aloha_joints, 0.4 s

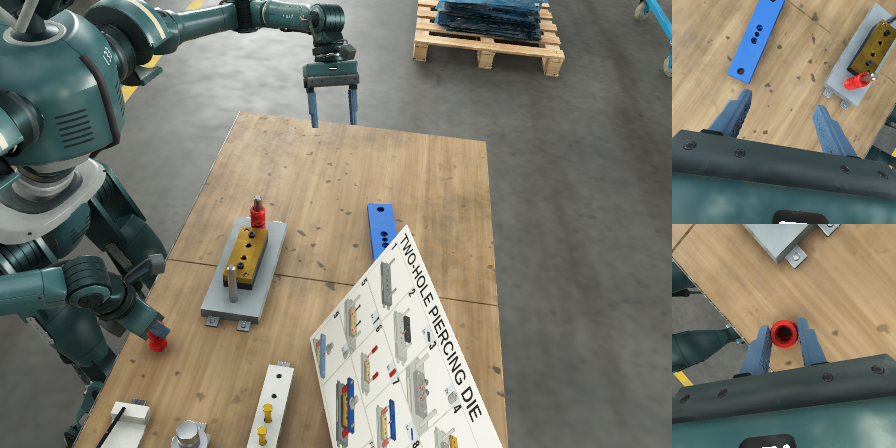R joints 67 77 -83 125 -90 56 -30, 366 -227 59, 12 44 -89, 96 -28 -1, 31. L joints 68 72 -54 104 -79 77 -24, 482 302 211, 31 -44 -84, -81 -58 1, 74. Torso joints 378. Base. Camera 876 -784 925, -24 71 -66, 93 37 6
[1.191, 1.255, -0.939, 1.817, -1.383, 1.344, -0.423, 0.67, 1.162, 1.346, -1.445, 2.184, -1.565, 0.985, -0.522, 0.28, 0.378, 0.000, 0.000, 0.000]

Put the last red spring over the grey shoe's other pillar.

[1.191, 1.255, -0.939, 1.817, -1.383, 1.344, -0.424, 0.67, 1.305, 1.233, -1.332, 2.258, -1.622, 1.145, -0.044, 0.00, 0.378, 0.000, 0.000, 0.000]
